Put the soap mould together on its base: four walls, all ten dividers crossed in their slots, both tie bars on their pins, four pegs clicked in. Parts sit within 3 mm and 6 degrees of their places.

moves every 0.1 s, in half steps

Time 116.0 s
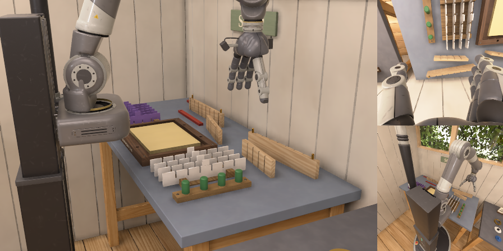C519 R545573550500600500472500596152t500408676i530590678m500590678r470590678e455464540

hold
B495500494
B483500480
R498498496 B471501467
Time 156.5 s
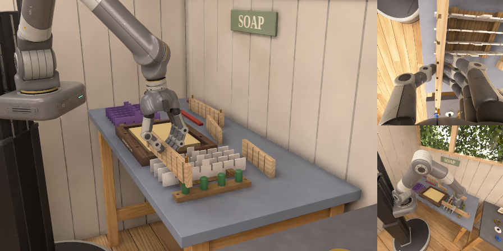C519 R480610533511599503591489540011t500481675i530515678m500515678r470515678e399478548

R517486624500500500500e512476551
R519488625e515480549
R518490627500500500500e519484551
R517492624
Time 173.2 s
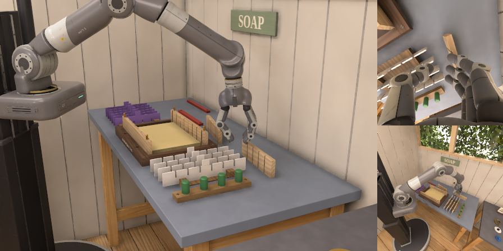C519 R542621578510599500599490495028t500473676i530524678m500524678r470524679e445506576

R578512467501440498500
R567510472499448497500
R548506477499462497500
R529504487498478499500
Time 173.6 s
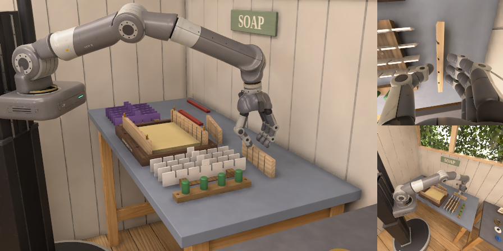C519 R555623572510599503595489529028t500473676i530524678m500524678r470524679e453524572

R513500494498490499500
R504500500
R500498500501500498500
hold
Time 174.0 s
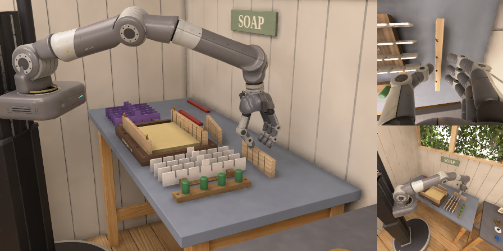C519 R556623571510599504594489531028t500473676i530524678m500524678r470524679e454526572

R500500500
R499508502
R499518502
R500532500
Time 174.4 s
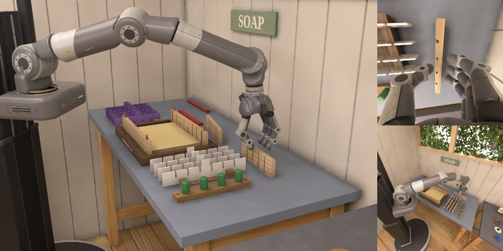C519 R556625571510599504594489531028t500473676i530524678m500524678r470524679e454527572

R500542500
R500538500
R500524500
R498512499
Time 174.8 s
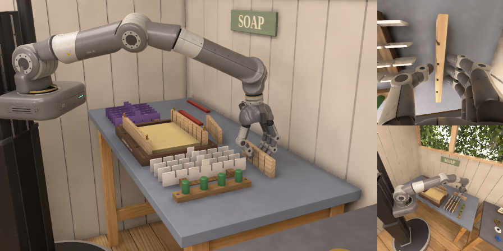C519 R556633572510599504594489531028t500473676i530524678m500524678r470524679e456531572

hold
hold
hold
R500500500t500506500i500494500m500494500r500494500
hold
